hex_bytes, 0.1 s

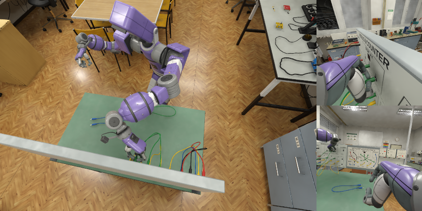R -544 787 775, 37 75 -54, -36 -42 -83, 9, tips 18 30 106, 18 65 108, 6 43 74, -10 40 66. L -132 716 117, -12 87 -49, -97 1 25, 2, tips 15 -34 107, 18 -57 109, 6 -46 63, -10 -43 55. Base. Camera 1018, -4 87 49, 100 4 0

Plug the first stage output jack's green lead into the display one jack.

800800800800800800E7F8008008008008008008008008008008008007E18007EF800800800F008008008008007ED7FE800800800800800800800800800
